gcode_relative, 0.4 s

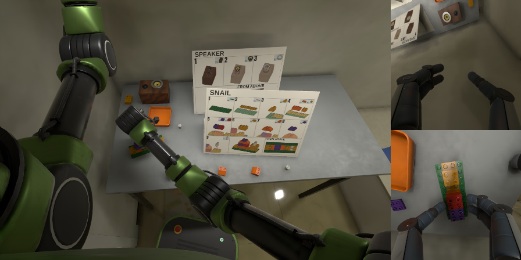R 433 311 830, -5 -4 -100, -85 -53 7, 39, tips 0 -28 144, 12 28 147, -12 28 146. L 734 459 1317, 42 -14 -90, 15 99 -8, 45, tips 0 31 146, 12 -31 147, -12 -30 146. Base. Head 12 59. Camera 101 17 1560, 50 10 -86, 21 -98 0

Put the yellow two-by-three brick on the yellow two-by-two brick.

T1 G91 G1 X5.4 Y-92.9 Z39.2 A-3.3 B3.4 C-7.8 S56.2
T1 M100 (thumb) 0.0 -2.1 1.0
T1 M100 (index) 0.0 1.8 0.0
T1 M100 (middle) 0.0 2.2 0.0
T2 G91 G1 X-10.6 Y6.2 Z-104.8 A1.9 B11.3 C5.1 S47.9
